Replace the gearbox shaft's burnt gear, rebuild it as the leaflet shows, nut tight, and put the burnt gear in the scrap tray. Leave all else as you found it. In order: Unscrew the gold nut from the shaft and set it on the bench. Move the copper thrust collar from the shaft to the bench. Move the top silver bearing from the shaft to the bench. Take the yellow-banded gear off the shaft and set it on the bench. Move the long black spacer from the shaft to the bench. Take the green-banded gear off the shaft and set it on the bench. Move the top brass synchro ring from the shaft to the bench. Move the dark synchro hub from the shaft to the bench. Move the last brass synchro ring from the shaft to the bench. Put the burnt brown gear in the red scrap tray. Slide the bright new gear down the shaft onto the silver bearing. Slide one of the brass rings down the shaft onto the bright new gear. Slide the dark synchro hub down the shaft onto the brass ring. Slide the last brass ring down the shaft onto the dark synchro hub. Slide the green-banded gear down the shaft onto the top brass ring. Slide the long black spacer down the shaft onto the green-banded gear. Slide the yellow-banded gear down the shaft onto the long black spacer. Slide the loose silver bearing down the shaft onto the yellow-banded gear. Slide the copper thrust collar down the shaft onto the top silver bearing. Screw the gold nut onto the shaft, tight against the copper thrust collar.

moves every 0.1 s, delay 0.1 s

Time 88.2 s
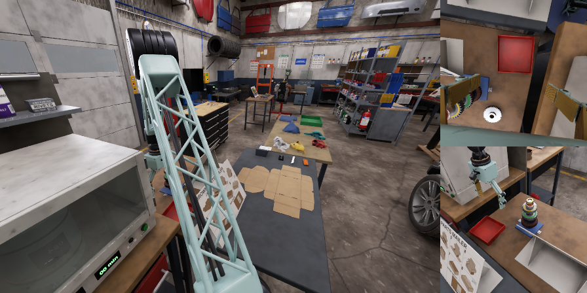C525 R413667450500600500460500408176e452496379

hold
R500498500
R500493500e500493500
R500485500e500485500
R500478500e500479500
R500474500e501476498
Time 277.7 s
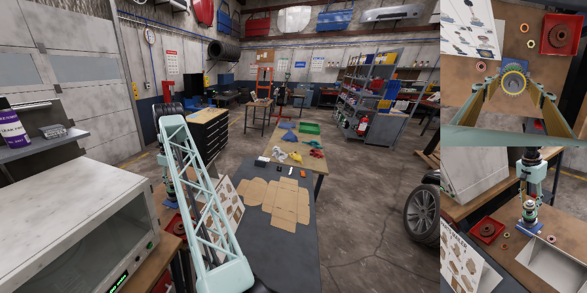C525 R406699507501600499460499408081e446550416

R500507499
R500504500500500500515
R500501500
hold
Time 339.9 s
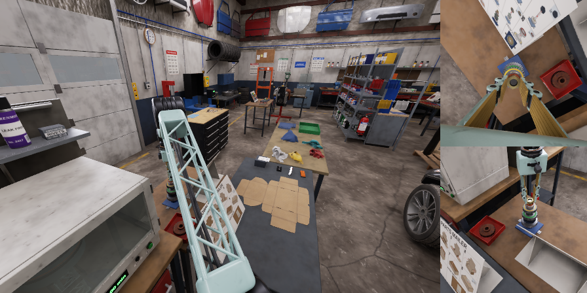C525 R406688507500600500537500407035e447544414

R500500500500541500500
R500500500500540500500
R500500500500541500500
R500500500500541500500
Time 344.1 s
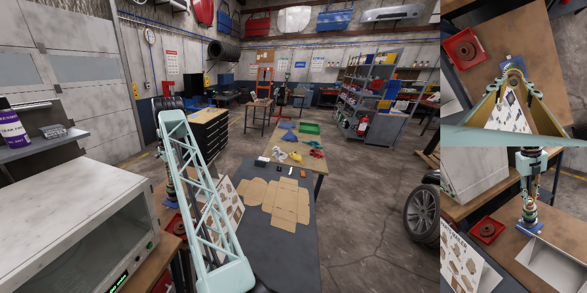C525 R406688507500600500439500580040e447544414

hold
hold
R500497500500501500540
R500492500500500500540
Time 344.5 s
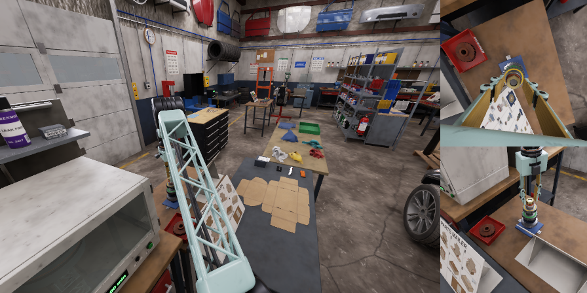C525 R406688507500600500441500581056e447544414

R500482500500500500540
R500470500500500500540
R500459500500500500527
R500454499
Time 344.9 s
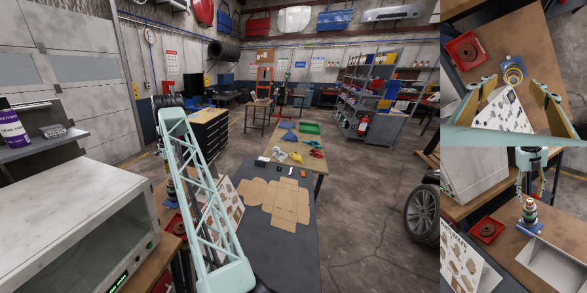C525 R406681507500600500441500581098e448540412

R499456500
R500463500
R500473501
R500484500
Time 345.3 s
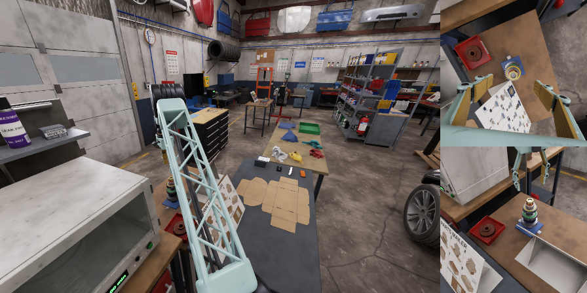C525 R406663507500600501441499581120e450530408

R500492500
R500497500
hold
hold
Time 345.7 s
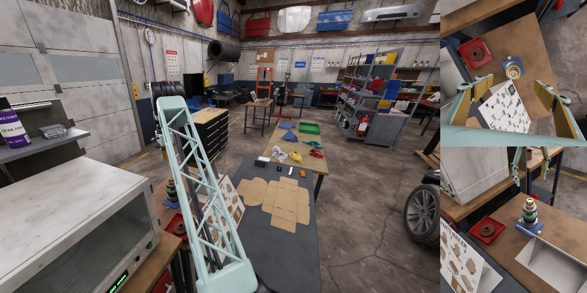C525 R406658507500600500441500581120e450529407

hold
hold
hold
hold
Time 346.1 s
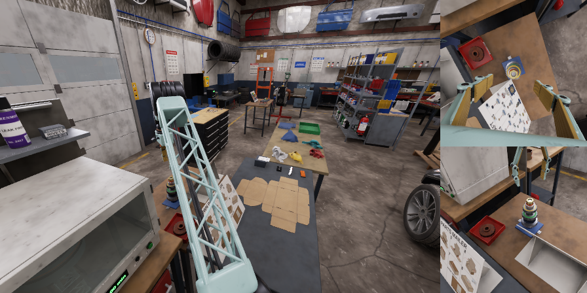C525 R406659507500600500441500581120e450529407

hold
hold
hold
hold
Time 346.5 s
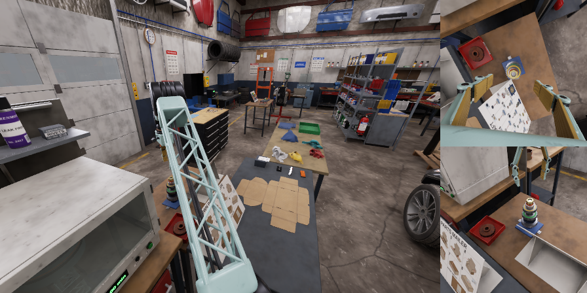C525 R406659507500600500441500581120e450529407

done
